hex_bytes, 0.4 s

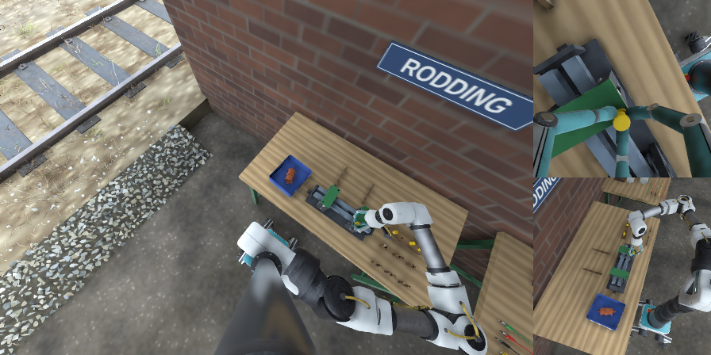R 469 957 114, -4 100 -1, -99 -4 13, 11, tips 0 -14 200, 10 6 200, -9 6 201. Base. Camera 1118, 0 93 36, 100 0 0

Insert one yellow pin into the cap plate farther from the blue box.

800800800800800800E0A8007A37FD84C82C8047A283E7FC800800800
